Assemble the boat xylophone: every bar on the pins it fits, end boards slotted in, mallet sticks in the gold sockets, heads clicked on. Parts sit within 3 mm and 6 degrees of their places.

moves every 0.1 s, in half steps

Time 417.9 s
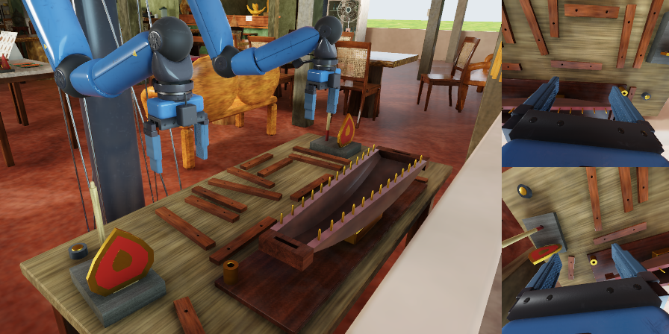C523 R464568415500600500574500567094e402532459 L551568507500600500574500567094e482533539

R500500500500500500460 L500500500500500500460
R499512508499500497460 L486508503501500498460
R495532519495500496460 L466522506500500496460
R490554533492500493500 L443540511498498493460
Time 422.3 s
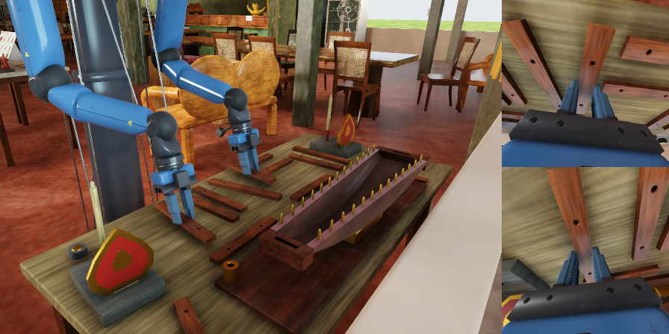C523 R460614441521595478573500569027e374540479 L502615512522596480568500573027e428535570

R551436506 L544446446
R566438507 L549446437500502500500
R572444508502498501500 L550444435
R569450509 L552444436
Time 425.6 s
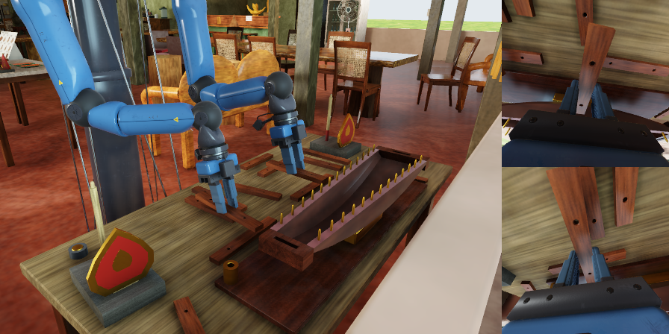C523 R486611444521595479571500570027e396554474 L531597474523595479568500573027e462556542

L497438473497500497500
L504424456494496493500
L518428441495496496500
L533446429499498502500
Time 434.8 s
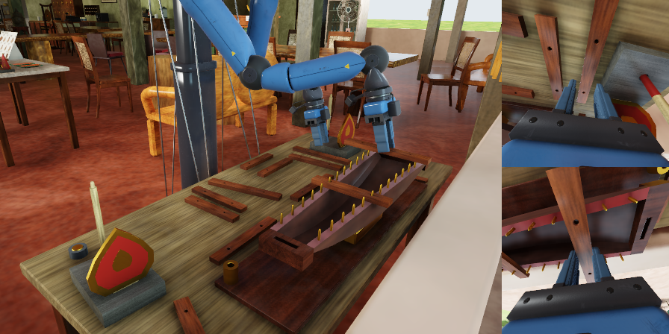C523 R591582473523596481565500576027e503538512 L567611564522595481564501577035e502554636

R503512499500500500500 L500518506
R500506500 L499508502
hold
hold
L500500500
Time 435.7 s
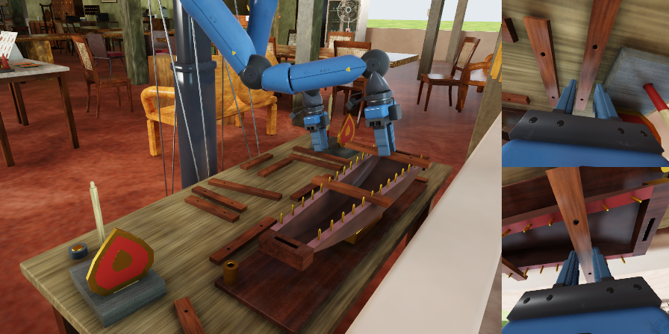C523 R591584473523596481565500576027e504537512 L567617564522595481564501577035e502554635

R502520501 L500530500501498498465
R500522500 L500516500
R500522500 L500504500500500500500
R498520499
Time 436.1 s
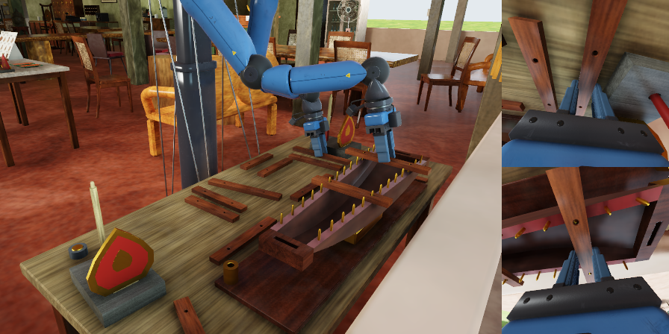C523 R592589473523596481565500576027e504537512 L567621564523595481563500577027e502554635

R498516499500498500510
R500508500500498500504
R500500500500500500500
hold
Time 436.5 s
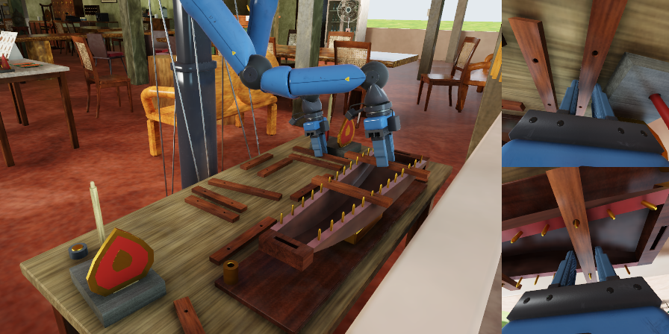C523 R591591473523596481564500576037e504537512 L567621564523595481563500577027e502554635

hold
hold
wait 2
R499476502 L500486500
R496454499500502500513 L501466498
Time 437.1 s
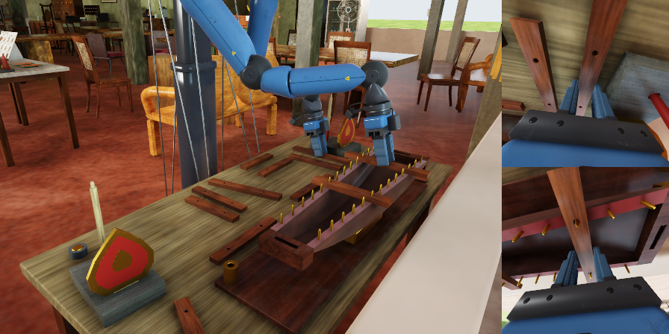C523 R591589473523596481565500576031e504537512 L567620564523595481563500577027e502554635

R476446491503512503500 L504440491
R449450481506524507500 L508422479498500499500
R429456473508530507500 L514416458496502499500
R418464469508534507500 L521418439496502499500
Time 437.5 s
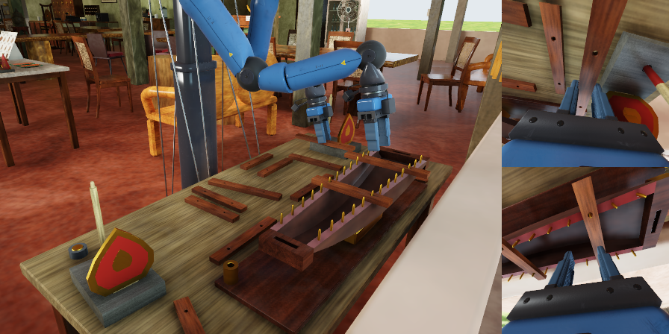C523 R582578469517597482575499566044e501539511 L569604559523595479564501577027e505555633

R413474465508536507500 L526424426
R408482466509538505500 L526434418496502500500
R406492465507538505500 L526440414
R406502465505538504500 L526444409497500501500
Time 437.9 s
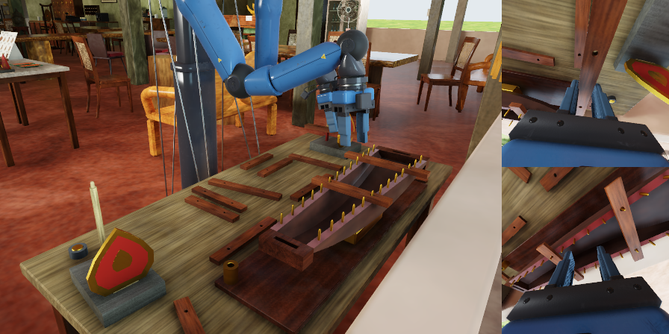C523 R562573462509598484591499542044e492543508 L575589542523594477565503576027e517558618

R404512464505538504500 L524450407499500504500
R405522462505538504500 L522454406
R410528462506536502500 L525458405
R414534461504536501500 L528464402501500503500
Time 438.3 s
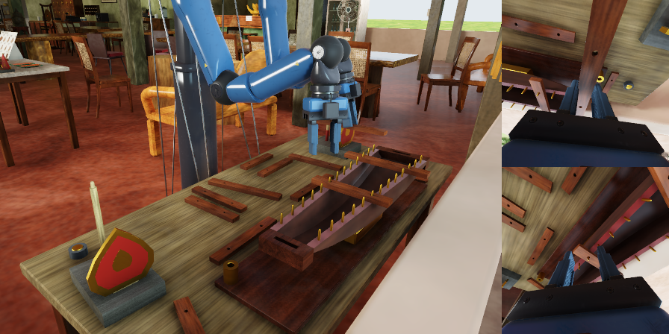C523 R542577453503599486599499515044e482548508 L580579521522595477565504576027e530555598

R416540462504538501500 L531474401
R418544463504538501500 L535482402502500501500
R422548462506536500500 L540494404503500499500
R427550462506536500500 L544506405503500499500
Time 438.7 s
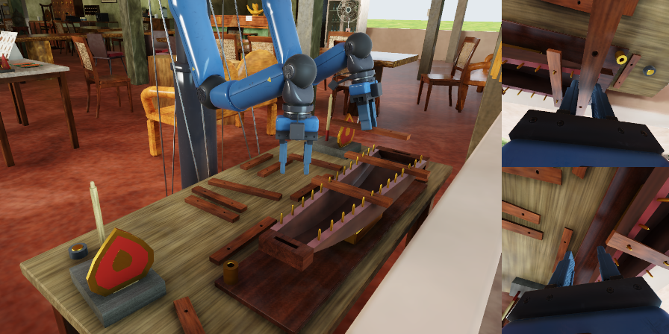C523 R526586446499599489599500490044e473551508 L587575502520596479564503577027e540546577

R429552463504536500500 L545516414503500499500
R431554461504536500500 L542520428501502496500
R435554463505536498500 L532522448
R441552465505536498500 L523522466499500497500
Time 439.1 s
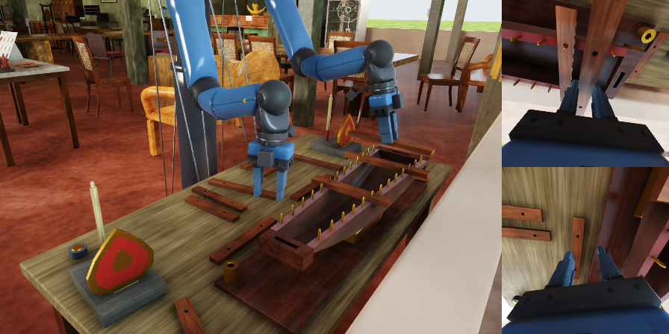C523 R509599436498600495592500460044e467552506 L597580483521596481565501576027e547536564

R446550467505534498500 L515520484
R454544470505530498500 L505516498
R464536476503522497500
R476528485501516496500 L499504502
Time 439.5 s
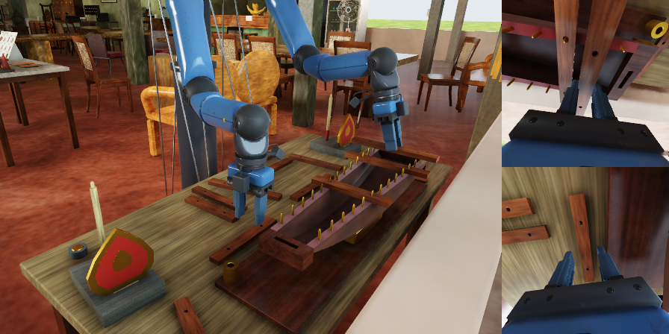C523 R499610430499600500580500440044e465551502 L599583480522596481565501576027e548534562

R488522493501508498500
R497516497500502500500
R500508500
hold
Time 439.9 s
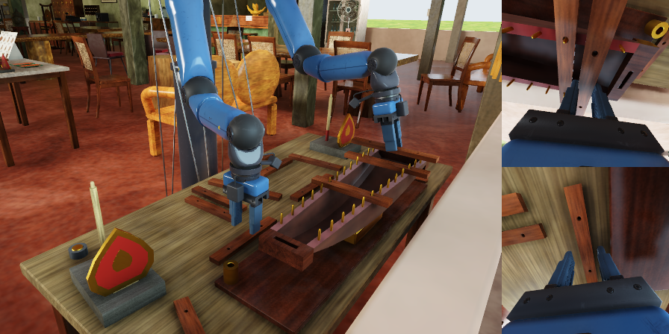C523 R497613428500600500578500437044e464551501 L599583480522596481565501576027e548534562

hold
hold
hold
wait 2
R501518503 L500500500501500498500
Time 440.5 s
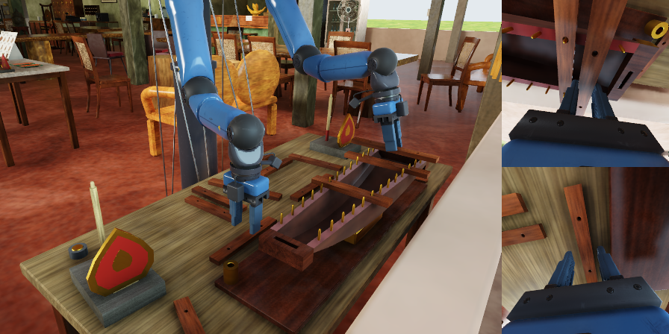C523 R497613428500600500578500437044e464551501 L599583481522596481565501576027e548534562

R501538503 L498504499500500496500
R501540503 L498512499
R500528500500500500460 L500520500
R500514500500500500460 L500522500
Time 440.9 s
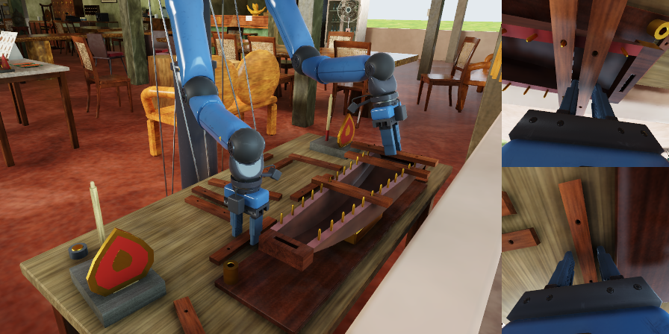C523 R497622429500600500578500437044e465550501 L599587480524595481565499576027e547535562

R500504500500500500460 L499522502
R500500500 L499520502
R500500500500500500460 L500516500500500500510
R500498500500500500472 L500508500500500500504
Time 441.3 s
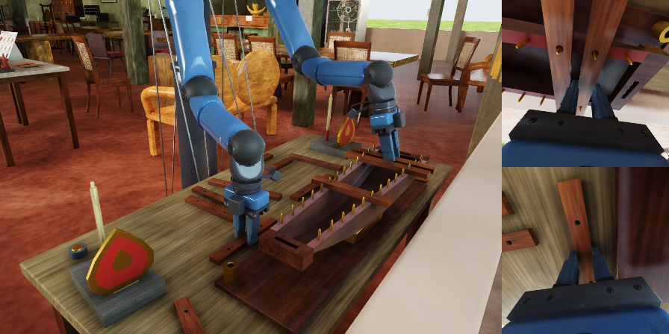C523 R497622429500600500578500437028e465550500 L599591480524595481565499576027e547535563

L500500500
hold
hold
hold
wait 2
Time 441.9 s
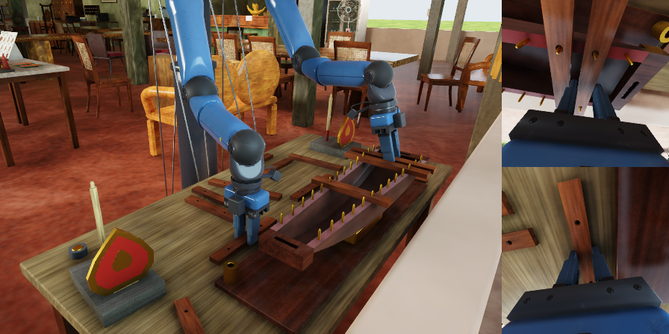C523 R497622429500600501578500437027e465550500 L599591480524595481565499576031e547535563

hold
R500484500 L500476500
R501466503498498499500 L503452503500500500504
R511452515497488501500 L516444521
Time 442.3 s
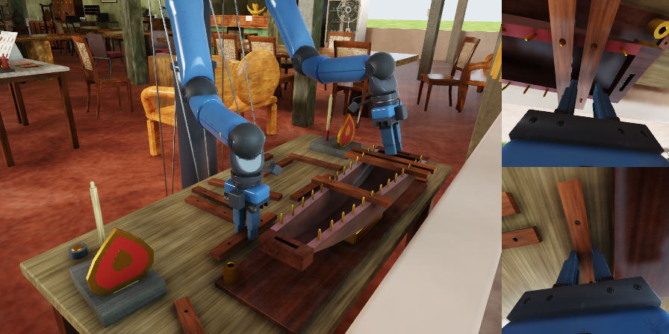C523 R498617429500600500579500439027e464551501 L599584481524595480565499576032e547535563

R521442529497476501500 L531448544
R531434537497468501500 L546464564501500503500
R538432542497464501500 L556484579
R542432541497464501500 L560508580
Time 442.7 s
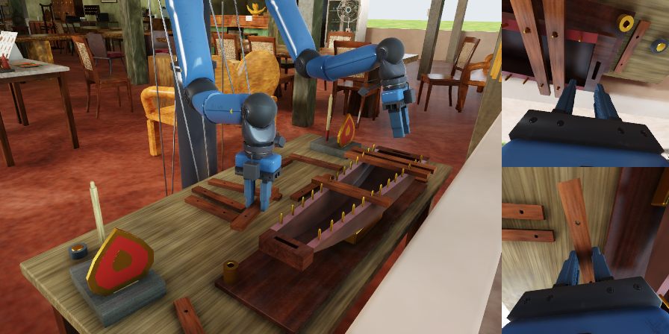C523 R505603437500600497592499460027e465553507 L610578496523595481565500576035e550538569

R547432541496464500500 L556530579500502500500
R552436539496464499500 L548548571
R558440539498464499500 L542564565
R568444536501464498500 L537574556
